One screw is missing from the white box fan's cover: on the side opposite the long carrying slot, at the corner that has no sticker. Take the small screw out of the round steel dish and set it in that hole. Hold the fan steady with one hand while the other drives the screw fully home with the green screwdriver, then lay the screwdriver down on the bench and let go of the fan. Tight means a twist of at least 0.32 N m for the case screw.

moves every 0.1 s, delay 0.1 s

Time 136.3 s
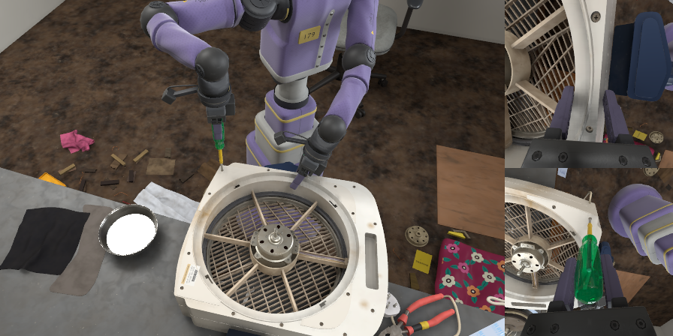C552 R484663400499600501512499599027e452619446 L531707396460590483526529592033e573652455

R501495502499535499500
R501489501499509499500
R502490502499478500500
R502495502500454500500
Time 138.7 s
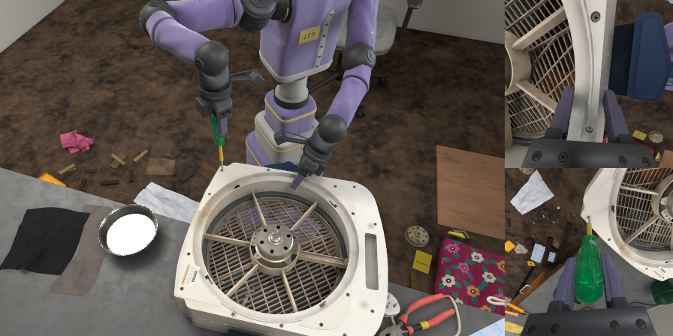C552 R484660401500600500573500432027e452619446 L531706396460590483527529592033e573652455

R500499501500442500500
R500499501500442500500
R500499501500442500500
R500498501500446500500
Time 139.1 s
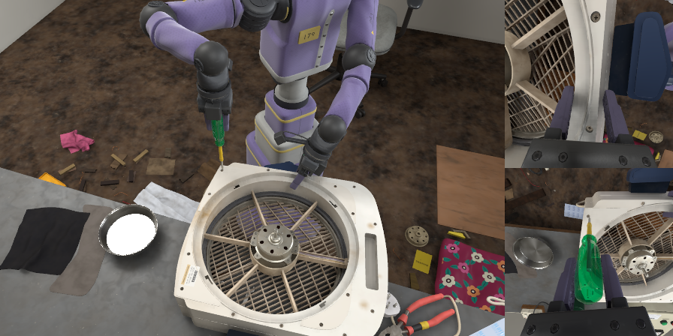C552 R484660401500600500599500515027e452619446 L531706396460590483527529592033e573652455

R500499502500467501500
R500499502500489501500
R501499502500498500500
R501499502
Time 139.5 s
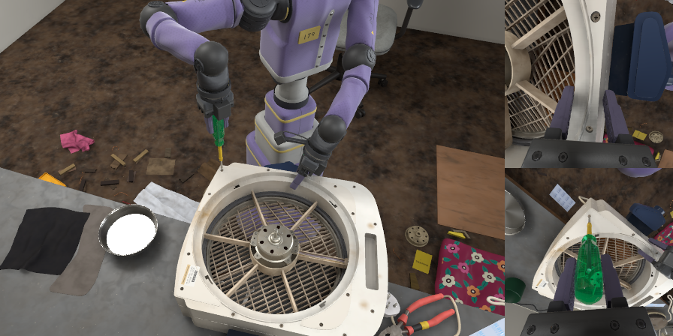C552 R484660400499600501585500553027e452619446 L531706396460590483527529592033e573652455

hold
hold
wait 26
R500501502
R499504502
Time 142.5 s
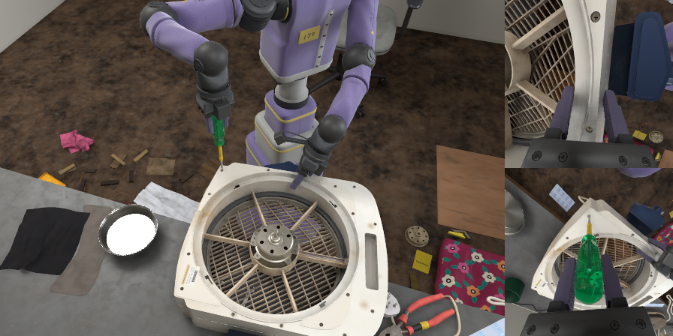C552 R484660400499600501585500553027e452619446 L531706396460590483527529592033e573652455

R500504502
R501503502
R501505502
R500506502499504500500
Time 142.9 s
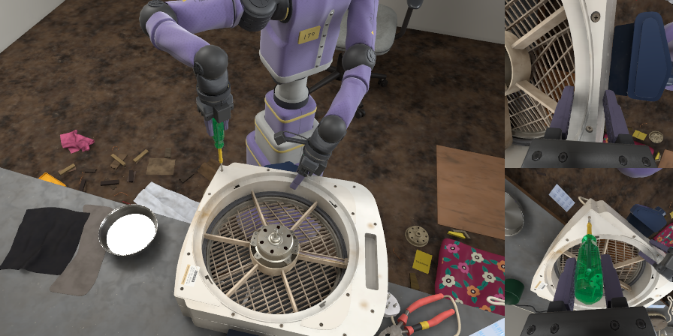C552 R484663401499600501585500553027e452619446 L531706396460590483527529592033e573652455

R501504502499524500500
R501503502500547500500
R501503501500557500500e500504498
R501503502499559500500
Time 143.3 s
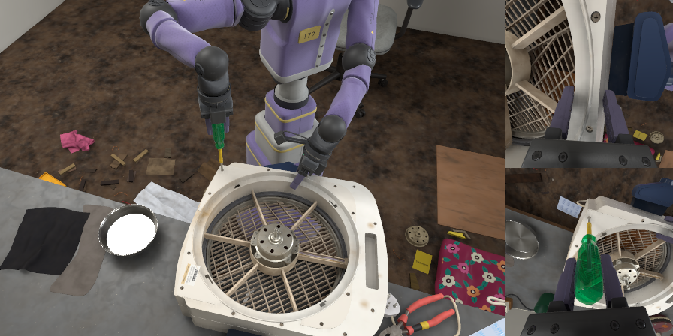C552 R484663401499600501600501498027e452619446 L531707396459590483527530592033e573652455

R501503502499560500500
R501503501499560500500
R502503501500560499500
R502503501499560499500
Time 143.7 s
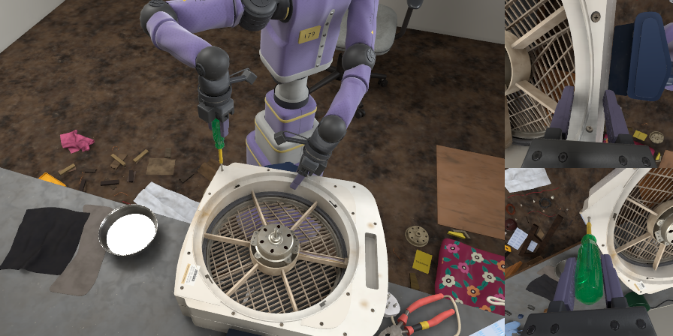C552 R484663401499600501561501421027e452619446 L531707396460590483527530592033e572652455

R502503501499559500500
R502503501499559500500
R502503500499560499500
R501503500499560499500e500504498
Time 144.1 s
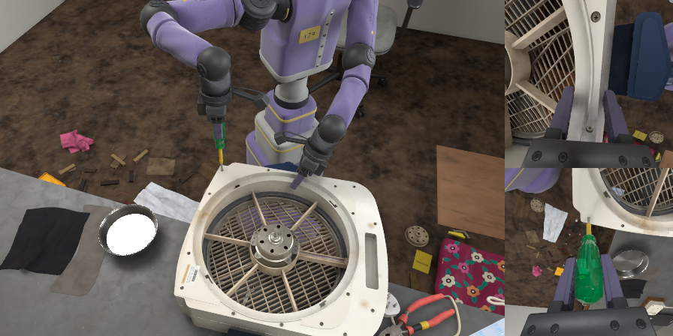C552 R485663401499600501476500403027e452619446 L531707396460590483527529592033e572652455

R501503500499560499500
R502503500499560500500
R501503501499560500500
R501503501499560499500
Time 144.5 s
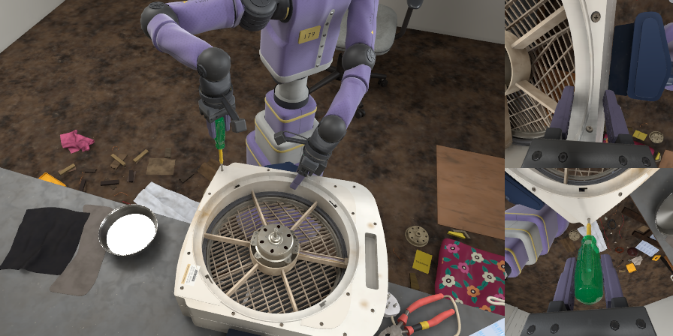C552 R485663400499600500409499458027e452619445 L531707396460590483527529592033e572652455

R500503501499560499500
R500503500499559499500
R500503500499559499500
R501503501499560500500
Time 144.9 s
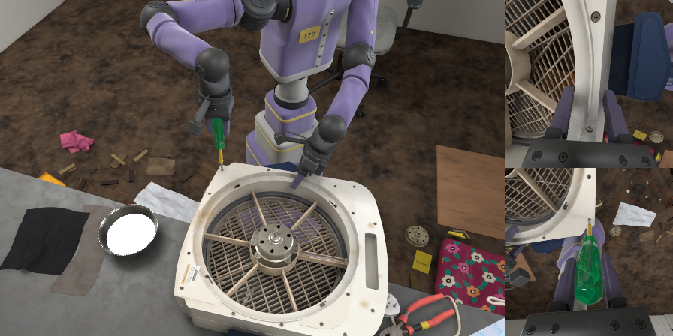C552 R484663400499600500410499544027e452619446 L531707396460590483527529592033e572652455

R501503501499560499500
R500503501499560499500
R500503501499560499500e500505498
R500503501499559499500
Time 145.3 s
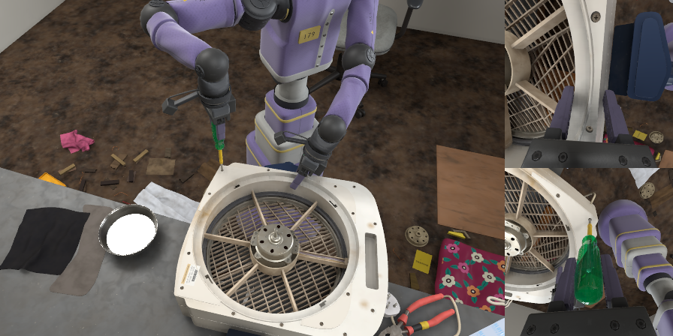C552 R484663400499600501479499598027e452619446 L531707396460590483527529592033e572652455

R501503501499559499500
R501502502499556500500
R501495502499535500500
R501489501499509499500
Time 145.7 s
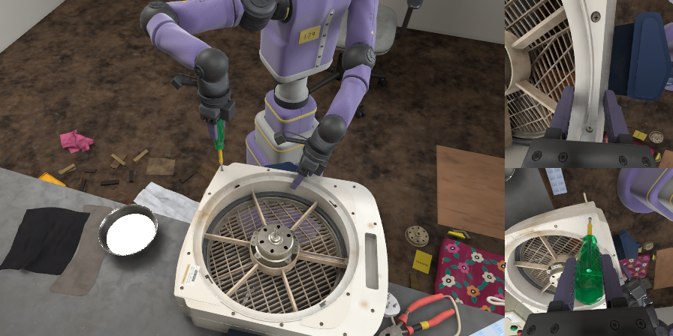C552 R484663400499600501549500587027e452619446 L531706396460590483527529592033e572652455

R501490502499479499500
R501495502500455500500
R501498501500445500500
R502499501500443500500
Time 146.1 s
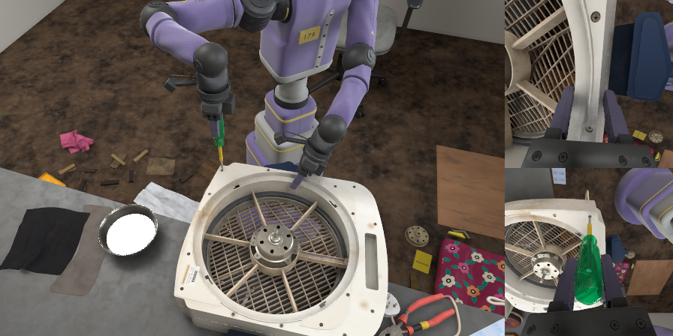C552 R484660400500600501496499600027e452619446 L531706396460590483527529592033e573652455

R502499501499443500500
R501499502499443500500
R501499502500444500500
R502499502500444500500
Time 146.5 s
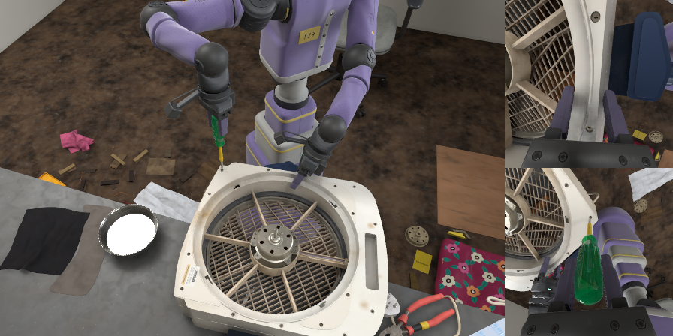C552 R484660400500600500421500561027e452619446 L531706396460590483527529592033e573652455

R502499502500443500500
R501499502500447500500
R501499502500467500500
hold
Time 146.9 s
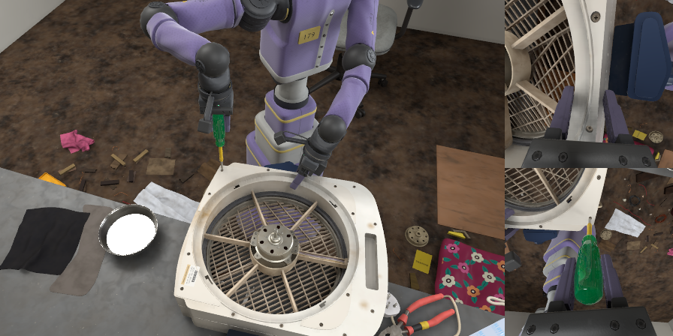C552 R485660400500600500400500494027e452619445 L531706396460590483527529592033e573652455

hold
R500499502500500500500
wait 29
R500502503
R500505503
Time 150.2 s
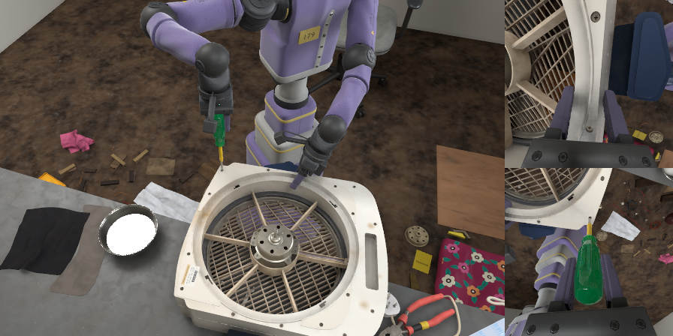C552 R485661400500600500400500492027e452619446 L531706396460590483527529592033e573652455

R500505502
R501504502
R501505502
R500507502500503500500
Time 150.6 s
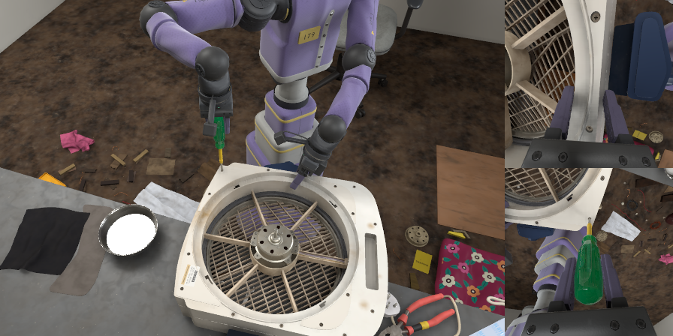C552 R485663400499600500400499492027e452619446 L531706396460590483527529592033e573652455

R500506501500523500500
R499505500500544500500
R499505500499553500500
R499505501499555500500e499504500
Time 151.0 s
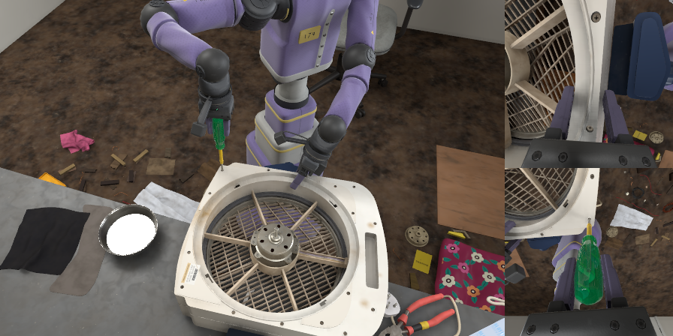C552 R484664400500600501406499535027e452618446 L531707396460590483527529592033e572652455

R499505501499556500500
R499504501499552500500
R500504502499532500500
R500505501500512500500
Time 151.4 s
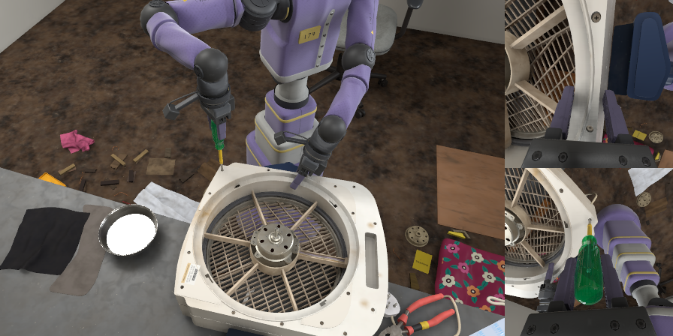C552 R484664400499600500456500590027e452619447 L531707396460590483527529592033e572652455

hold
R501504502
R501504502
hold
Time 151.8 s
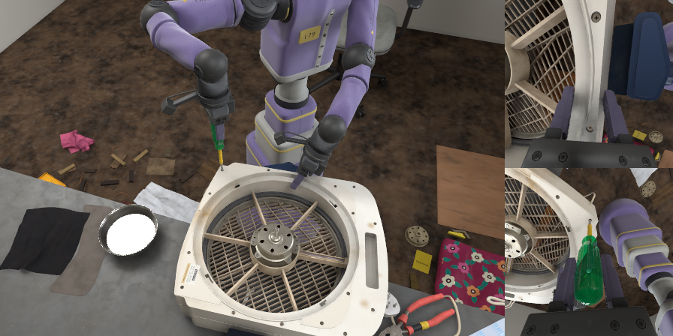C552 R484664400499600500459499591027e452619446 L531707396460590483527529592033e572652455

hold
R501503502
R501496502
R501489502
R501489502
hold
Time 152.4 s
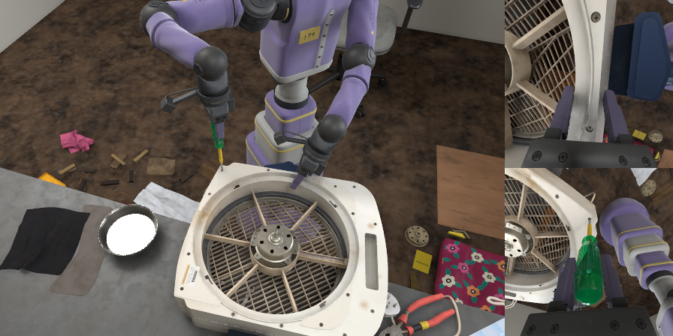C552 R484661400500600500461499592027e452619446 L531706396460590483527529592033e573652455

hold
hold
hold
hold
hold
R500499502
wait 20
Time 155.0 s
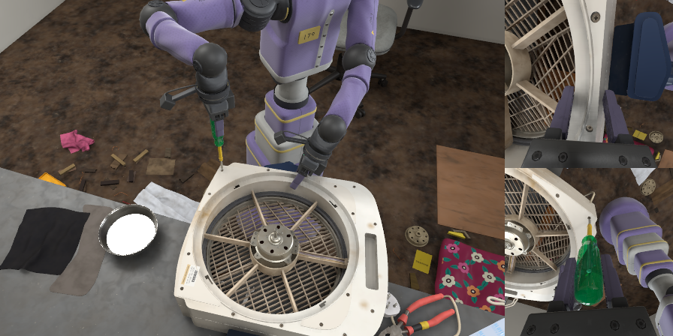C552 R484661400500600501461499592027e452619446 L531706396460590483527529592033e573652455

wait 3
R500501501
R500503500
R500504501
R501503502
R501505502
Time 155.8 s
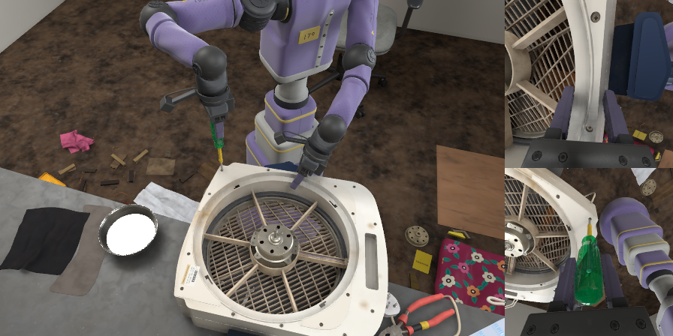C552 R483662400500600501461499592027e452619446 L531706396460590483527529592033e573652455

R500507502500504500500
R500504502499524500500
R499504502499544500500
R499503502499553500500
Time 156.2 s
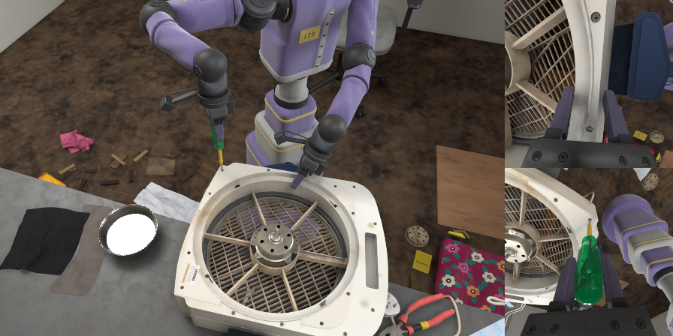C552 R483664401500600500484499599027e451619447 L531707396459590483527530592033e573652455

R500503503499552500500
R500503502500533500500
R500503501500513500500
hold
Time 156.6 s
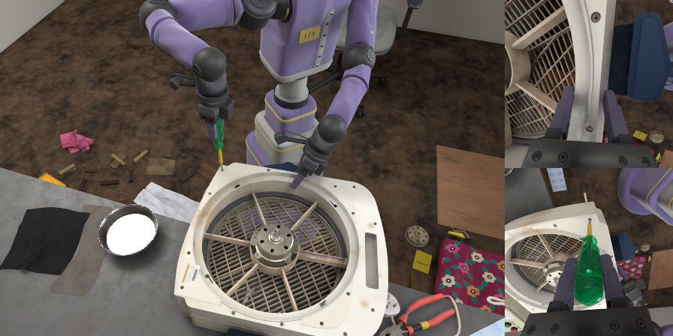C552 R483664401500600501540499592027e451618447 L531707396460590483527529592033e572652455

hold
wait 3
R501495502
R501488502
R501489502
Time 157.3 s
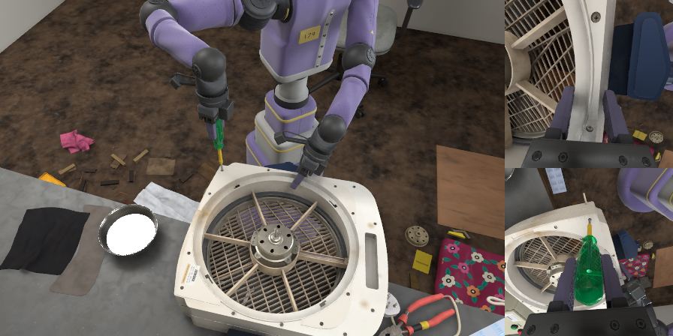C552 R483662401500600500542500591027e451618447 L531706396460590484527529592033e573652455

R501495503
hold
hold
hold
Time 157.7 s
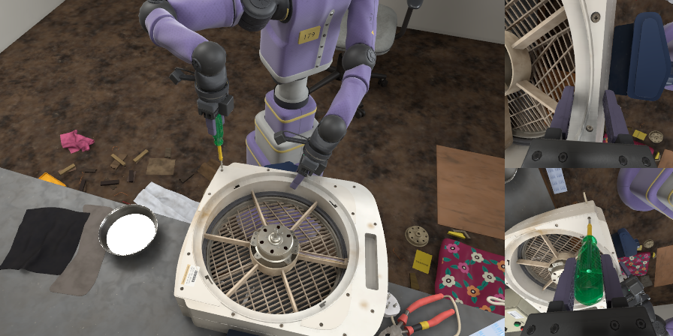C552 R483660401500600500542500591027e451618447 L531706396460590483527529592033e573652455

hold
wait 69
R493491498500485500500
R482484495500469500500
R468485493500461500500e498501504
